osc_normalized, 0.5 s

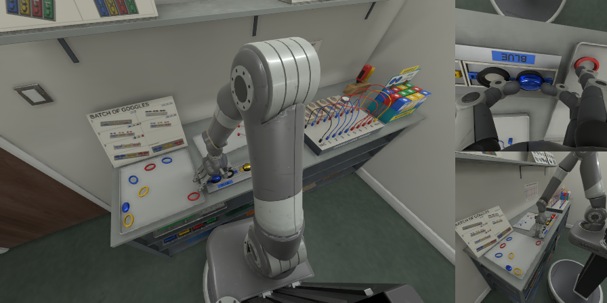R 430 101 867, -2 6 -100, -23 97 6, 36, tips 0 -32 158, 30 94 177, 0 27 160, -30 97 176. Base. Camera 13 139 1593, 61 -15 -78, -24 -97 0

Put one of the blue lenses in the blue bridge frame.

[0.000, 0.000, 0.000, 0.000, 0.000, 0.000, 0.44, 0.000, -0.062, 0.014, 0.000, 0.000, 0.000, 0.000, 0.079, 0.025, 0.000, 0.000, 0.000, 0.000, 0.000, 0.000]
